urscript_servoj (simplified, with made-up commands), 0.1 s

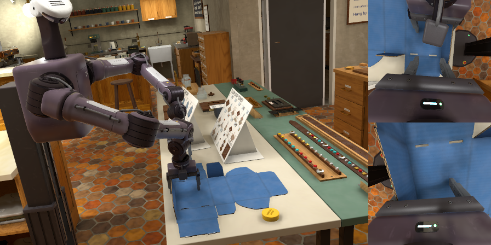R joints 68 17 -99 81 -61 -14 60, 443 10 15, 1 18 -98, 100 0 1, 100. L joints 89 45 -115 103 -47 6 56, 449 116 97, 0 -37 -93, -100 0 0, 54. Torso joints 860. Base. Camera 451 -1227 687, 2 95 -30, 99 -5 -11
right: servoj([1.1802, 0.2906, -1.7290, 1.4055, -1.0702, -0.2485, 1.0424])
right: rq_move(23)
left: servoj([1.5451, 0.7927, -2.0103, 1.7925, -0.8149, 0.0974, 0.9709])
left: rq_move(130)
set_torso([0.860])
set_base([0.000, 0.000, 0.0000])

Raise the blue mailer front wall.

right: servoj([1.1689, 0.2706, -1.7338, 1.3491, -1.0731, -0.2078, 1.0161])
right: rq_move(22)
left: servoj([1.6027, 0.8766, -2.0201, 1.9266, -0.9113, 0.0368, 1.0049])
left: rq_move(222)
set_base([0.000, 0.000, -0.0001])
